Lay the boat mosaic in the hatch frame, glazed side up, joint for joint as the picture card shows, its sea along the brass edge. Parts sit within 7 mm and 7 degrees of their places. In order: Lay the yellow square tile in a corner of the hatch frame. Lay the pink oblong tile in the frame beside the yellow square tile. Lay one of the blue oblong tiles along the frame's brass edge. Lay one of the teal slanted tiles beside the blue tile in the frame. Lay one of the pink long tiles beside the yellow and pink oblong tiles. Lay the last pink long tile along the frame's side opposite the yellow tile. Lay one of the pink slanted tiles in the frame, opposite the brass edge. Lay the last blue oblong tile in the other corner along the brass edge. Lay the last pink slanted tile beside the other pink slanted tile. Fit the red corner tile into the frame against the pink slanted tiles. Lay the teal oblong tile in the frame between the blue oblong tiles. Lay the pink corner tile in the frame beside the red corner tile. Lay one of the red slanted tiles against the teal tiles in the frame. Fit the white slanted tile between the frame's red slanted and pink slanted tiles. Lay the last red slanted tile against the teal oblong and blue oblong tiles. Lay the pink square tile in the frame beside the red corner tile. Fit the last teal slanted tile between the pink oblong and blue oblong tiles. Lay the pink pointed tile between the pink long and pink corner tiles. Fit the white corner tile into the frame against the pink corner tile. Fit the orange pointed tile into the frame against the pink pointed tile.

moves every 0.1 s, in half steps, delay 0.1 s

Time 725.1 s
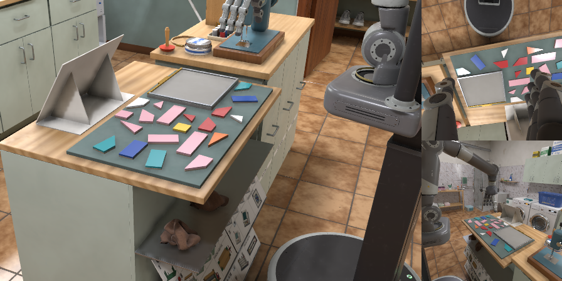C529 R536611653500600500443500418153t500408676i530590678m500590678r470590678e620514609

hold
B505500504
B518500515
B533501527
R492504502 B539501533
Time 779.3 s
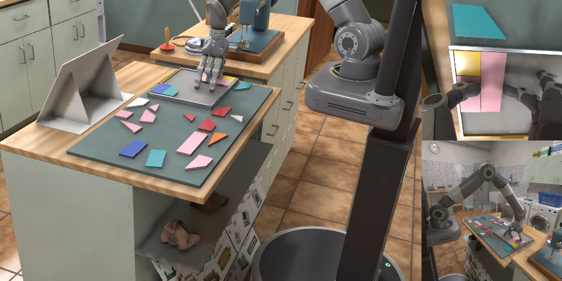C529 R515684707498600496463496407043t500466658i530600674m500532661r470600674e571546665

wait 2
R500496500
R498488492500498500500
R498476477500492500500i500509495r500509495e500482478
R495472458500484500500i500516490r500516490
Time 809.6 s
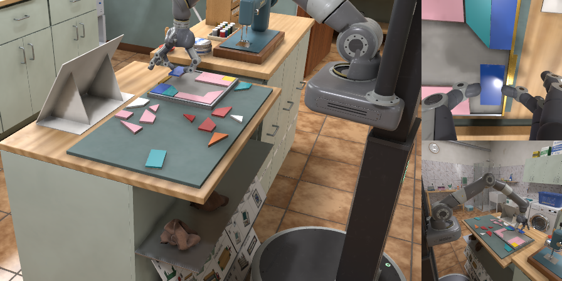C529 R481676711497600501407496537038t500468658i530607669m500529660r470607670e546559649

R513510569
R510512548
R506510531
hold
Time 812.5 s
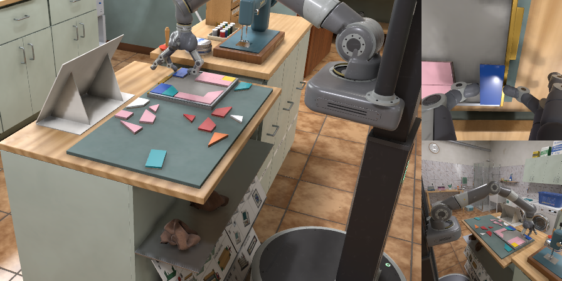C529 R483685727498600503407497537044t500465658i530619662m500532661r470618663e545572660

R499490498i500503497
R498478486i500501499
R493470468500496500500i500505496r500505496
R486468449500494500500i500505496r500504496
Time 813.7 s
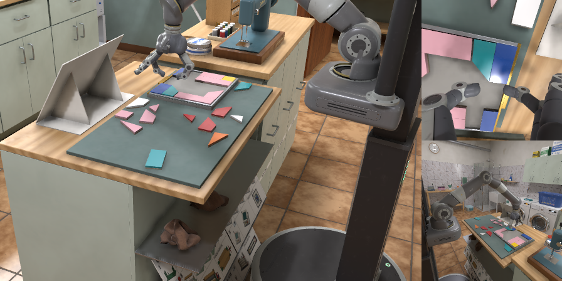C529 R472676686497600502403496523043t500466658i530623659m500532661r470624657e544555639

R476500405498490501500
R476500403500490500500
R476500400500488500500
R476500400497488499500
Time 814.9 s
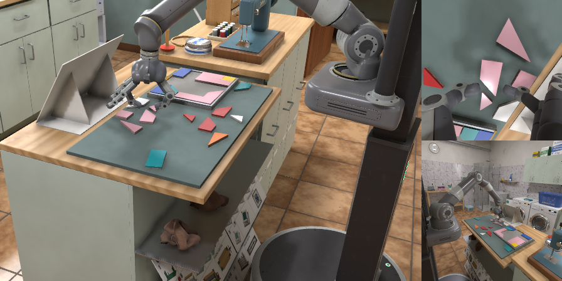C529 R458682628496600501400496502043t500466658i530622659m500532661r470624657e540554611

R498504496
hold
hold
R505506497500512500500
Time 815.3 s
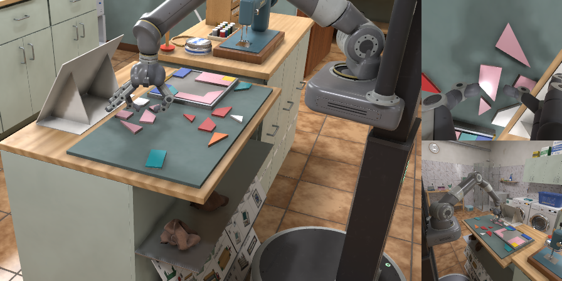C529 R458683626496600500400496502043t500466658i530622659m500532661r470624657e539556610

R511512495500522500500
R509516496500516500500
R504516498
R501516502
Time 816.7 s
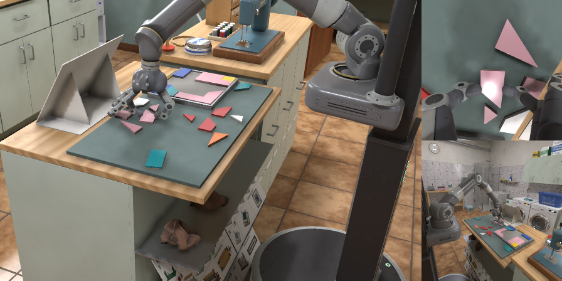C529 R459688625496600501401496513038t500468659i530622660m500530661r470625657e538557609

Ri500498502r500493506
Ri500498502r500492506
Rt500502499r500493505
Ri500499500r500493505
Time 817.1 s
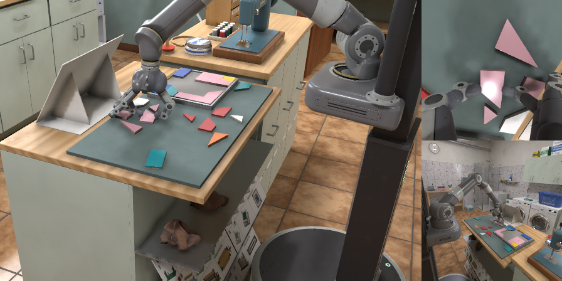C529 R459688625496600501401496513038t500468658i530617663m500529660r470618662e538558609

hold
R500500500i500499501r500496503
R500498500i500495504
R500496500
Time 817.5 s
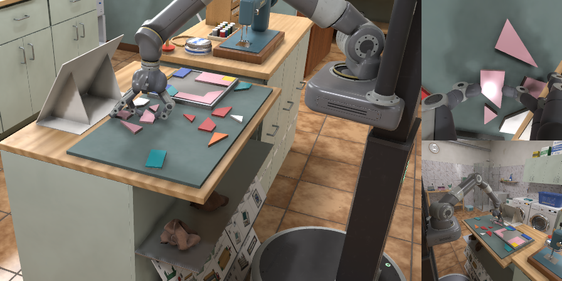C529 R459688625496600501401496513038t500468658i530616664m500530660r470612667e538558609

Ri500499501
R500496500
R500494500
R505482506500496500500i500502498
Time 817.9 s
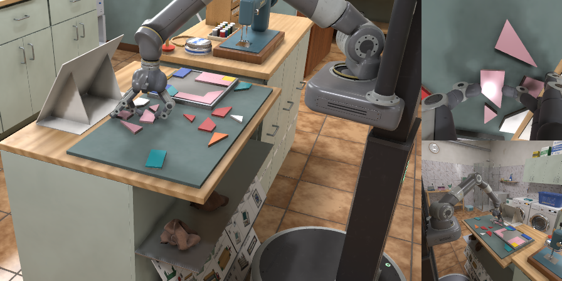C529 R459687625496600501401496513038t500468658i530614666m500530660r470610668e538557609

R515466517500488500500
R525456533500478500500
R535458545500466500500
R545468556500458500500
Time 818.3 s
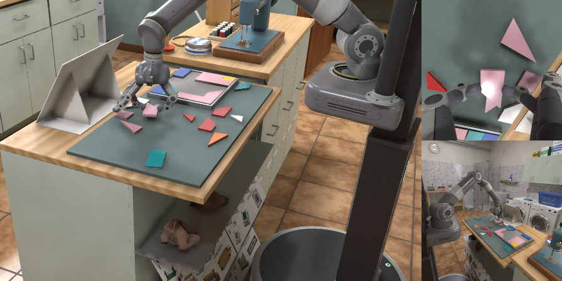C529 R462681629496600501400496503038t500468658i530612667m500530660r470610668e542552612

R552480566500450500500e532468549
R555488573499446498500e530474554
R556496575499446498500
R555500573500446500500
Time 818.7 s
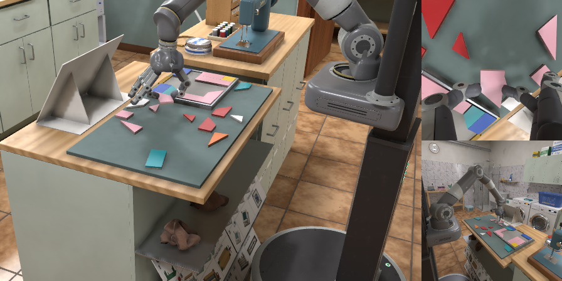C529 R473676643496600499406496466038t500468658i530611668m500530660r470610668e549544623

R557500572500446500500
R557500572499446498500
R555502573499446498500
R554506570499450498500
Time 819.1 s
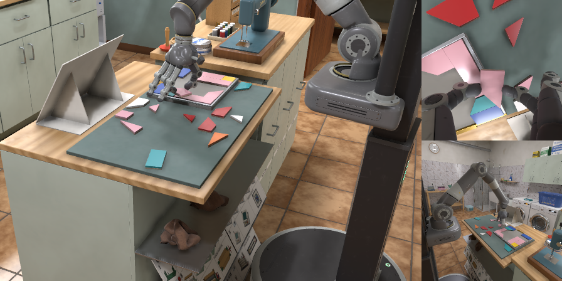C529 R486676659496600497428495430038t500468658i530611668m500530660r470610668e557540636

R547508562500456500500
R537510549500464500500
R528512535502474499500
R517510521502484499500
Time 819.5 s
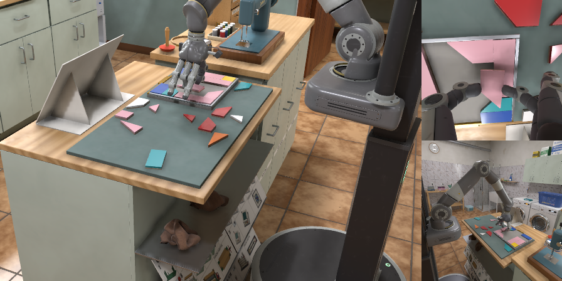C529 R496678673498600496457495410038t500468658i530611668m500530660r470610668e562540647

R506504508
hold
hold
R500508500
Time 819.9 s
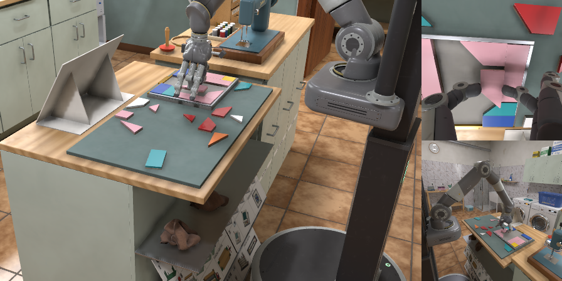C529 R498679676498600496463496407038t500468658i530611668m500530660r470610668e563541649

R502514499
R500516500
R500514500
R500514500
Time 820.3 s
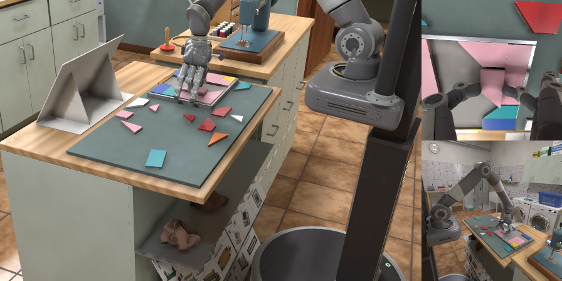C529 R498682676498600496463496407038t500468658i530611668m500530660r470610668e562542650

R502512499
R501506497
hold
R501500497
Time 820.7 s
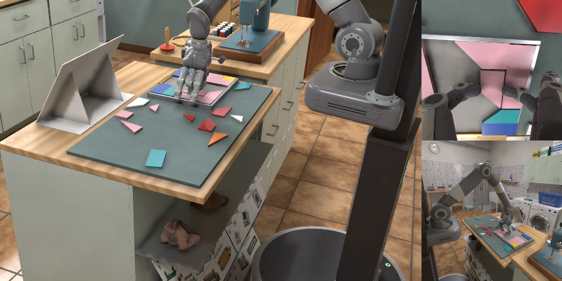C529 R498684676498600496463496407038t500468658i530611668m500529660r470610668e561543650

hold
hold
Rt500501500i500503498m500499500
Rt500500499i500501500m500499500
Rt500498500m500502500
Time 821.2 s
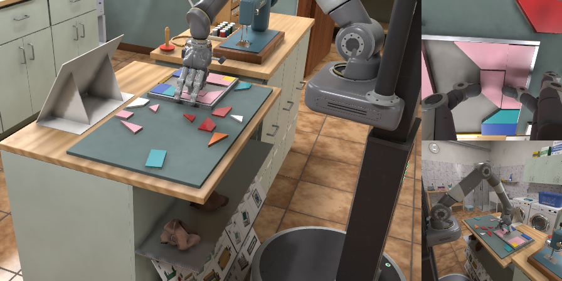C529 R498684675498600496463496407038t500468658i530612668m500529660r470610668e561543650

Rm500503500
Rt500498500i500498501
Ri500497502
R500498500i500497502
R500494500
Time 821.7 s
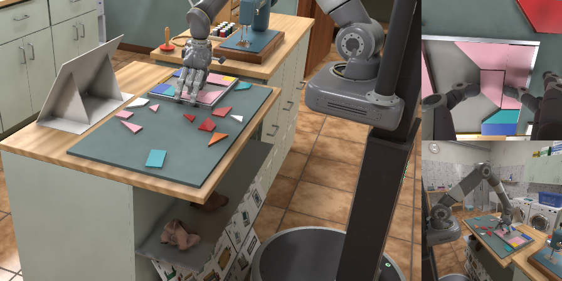C529 R498684675498600496463496407042t500466657i530610669m500531660r470610668e561543650

R498486492500502500500i500504498r500504497
R498476477498508501500i500511492r500509494
R497470457500518500500i500513490r500511492
R497472439500526500500i500510492r500509493
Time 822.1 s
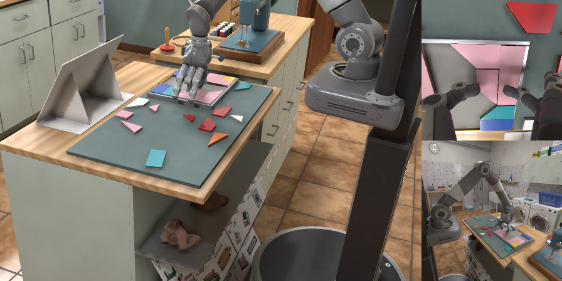C529 R498680672498600496459495409043t500466657i530615665m500532660r470617664e562541648

R494478423500532500500i500507494r500506495
R493486412499536498500e496478436
R493494403499540498500r500502498
R493504399500540500500i500501499
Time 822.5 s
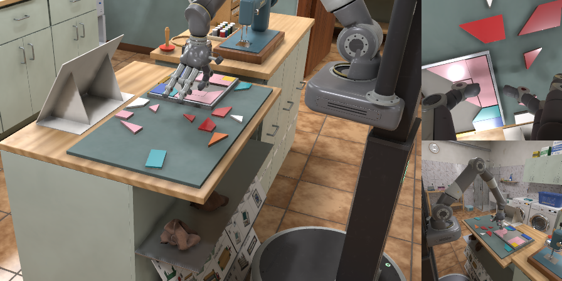C529 R497676654497600497436495423043t500466657i530624658m500532660r470624657e563535636

R493512408500538500500
R495520420500534500500r500503497
R495524434500526500500i500502498r500505496
R496526451500518500500
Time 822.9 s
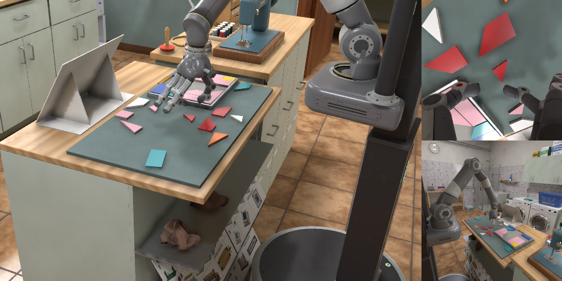C529 R495680635496600498418496444043t500466657i530623659m500532660r470621660e560534623

R499520470498512501500r500503497
hold
hold
hold
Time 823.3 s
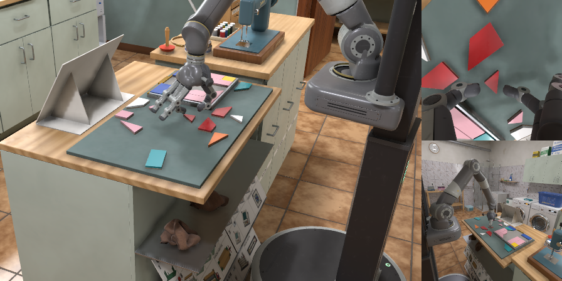C529 R495683629496600498413495450043t500466657i530623659m500532660r470625657e557536619

hold
R500508500t500506500i500502498m500495500
R500514500
R500516500
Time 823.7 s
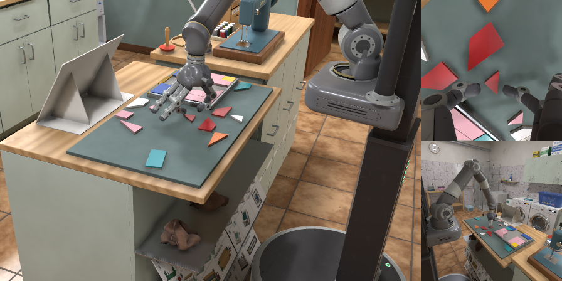C529 R495684629496600498414495450039t500468657i530623659m500530660r470625656e557536620

R500516500t500501500i500502498r500499501
R500514500t500506498i500499500m500489496r500495505
R500512500t500499500i500502498m500498500r500499501
R500508500t500506498i500501499m500489496r500496504
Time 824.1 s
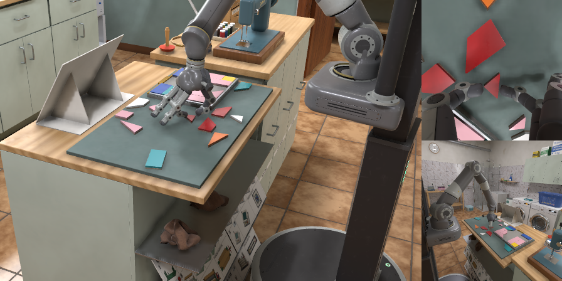C529 R495687629496600498414495450027t500473657i530620661m500523658r470623659e555538620

Rt500499501i500505496m500504502r500502498
Rm500505503
Ri500505496
Rt500504501m500498503
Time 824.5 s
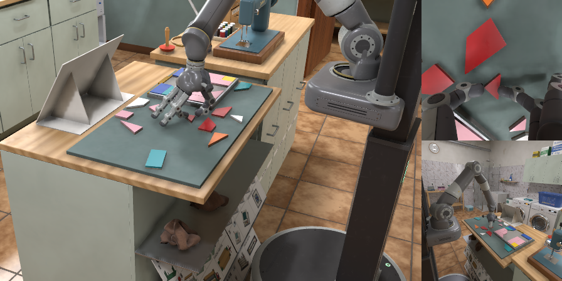C529 R495688629496600498414495450026t500473657i530622660m500522658r470624658e554538620

Rt500506500i500502498m500495501
Rt500506500m500497501
Rt500501500i500501499m500496501
Rt500499499m500496501
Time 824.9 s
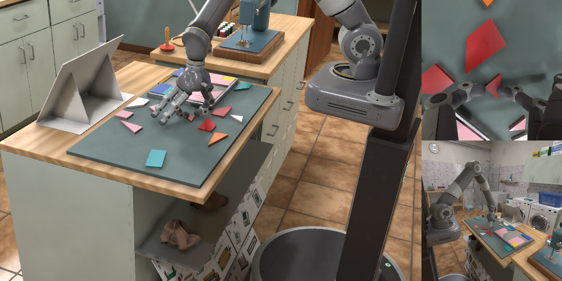C529 R495688629496600498414495450020t500476658i530624657m500519659r470624657e555538620

hold
Rt500501499m500501501
R503502501t500502499i500496504m500501500r500496504
R503500501t500503499i500494505m500500501r500493506
R500498500i500494505m500499500
R500498500i500496503r500497503
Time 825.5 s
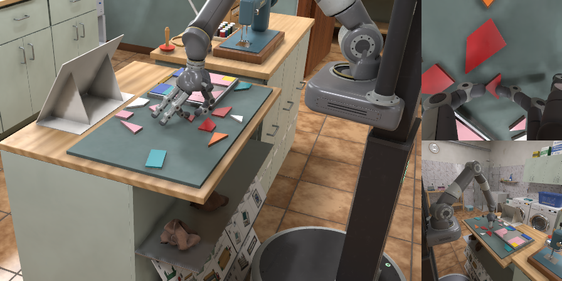C529 R495688629496600498414495450017t500476657i530622660m500517659r470622660e555538620

R500496500t500502500i500496503r500497502
R501492502500498500500t500502500i500495503m500499500r500497502
R505476515500490500500t500503501i500507494m500499501r500507494
R510460531500478500500t500501500r500508493
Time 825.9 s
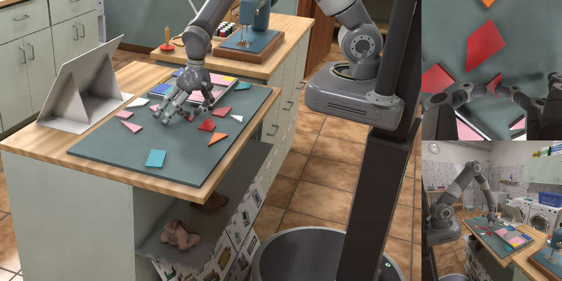C529 R495687629496600498414495449014t500478657i530616664m500516659r470616664e555538620

R517456549500462500500t500501500i500504497m500498500r500503497
R526464567502450499500i500503497m500499500r500503497
R531476583499440498500t500502500i500498502m500498499r500499501
R531486592499432498500t500503500i500503498m500500501r500503498
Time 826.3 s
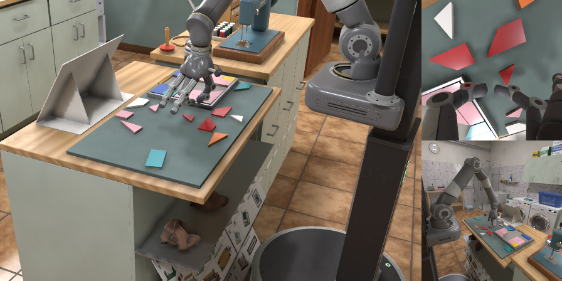C529 R499678640496600497431496428011t500480657i530622659m500514660r470622659e563533628

R533494597500430500500t500501500i500500501m500498500r500500501e525504561
R535498596500428500500t500502501i500502498m500501501r500502499
R534502594500428500500t500501500m500501500
R533504595500430500500
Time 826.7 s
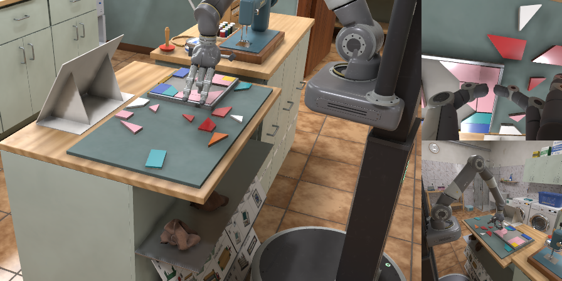C529 R506676661499600496478495402009t500482658i530623659m500513660r470624658e569533642

R530508585502436499500t500501500i500504496
R526512572502446499500
R519514553500458500500
R512514539500472500500
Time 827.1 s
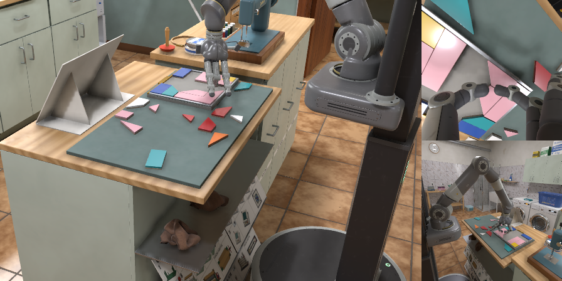C529 R513678679501600496527496404009t500483658i530621660m500515660r470624658e574536655

R507508519502486499500
hold
hold
hold
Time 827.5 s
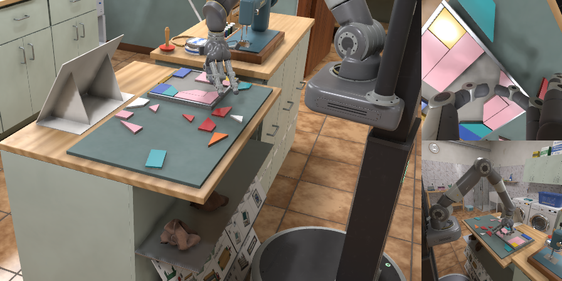C529 R515680685502600496540496409009t500483658i530621660m500515660r470624658e575538659

R494494487500512500500t500496500m500504500
R488486470500524500500t500489500m500511500
R482484449500536500500
R477488433500550500500
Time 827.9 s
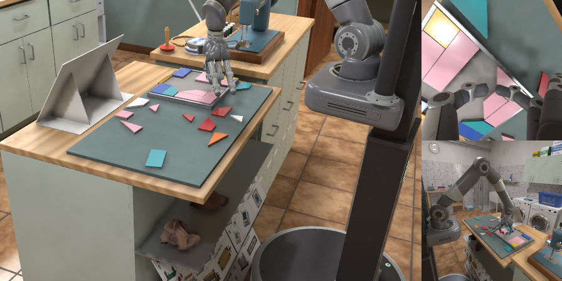C529 R514678681501600496532496405015t500480658i530621660m500518660r470624658e574537656

R470492419500562500500
R466494406500568500500
R465496404500570500500
R465500404500570500500
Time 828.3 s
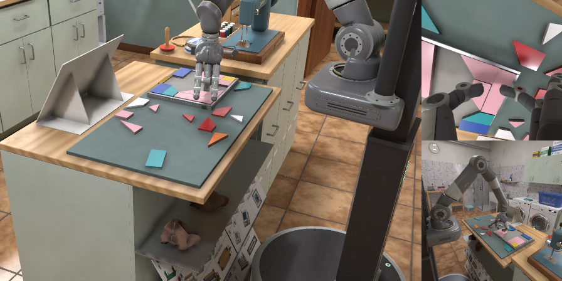C529 R507676664499600496487496401030t500473658i530621660m500526660r470624658e570533645

R465504404500572500500e470496428
R466506406498570501500e470500428
R469510413498562501500e474504437
R475516425500554500500e474508446
